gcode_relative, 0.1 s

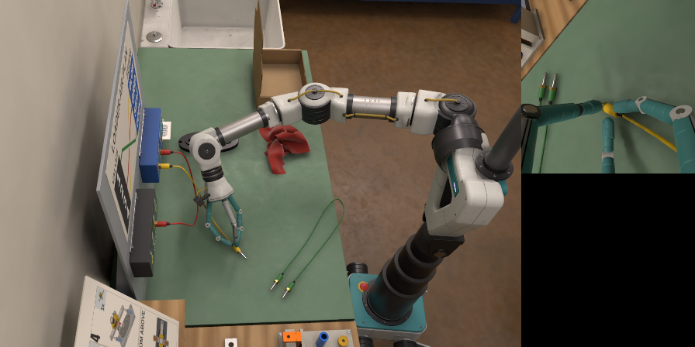R 611 82 31, -35 57 -74, 39 -63 -67, 15, tips 0 -15 198, 12 7 197, -11 6 198. Camera 591 759 1314, -3 -59 -81, -100 -6 7

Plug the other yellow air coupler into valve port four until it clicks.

G91 G1 X-1.2 Y1.6 Z-4.3 A-0.1 B-0.1 C0.1 S23.5
M100 (thumb) 0.0 -5.4 0.9
M100 (index) 5.4 3.6 2.1
M100 (middle) -5.8 3.3 2.0
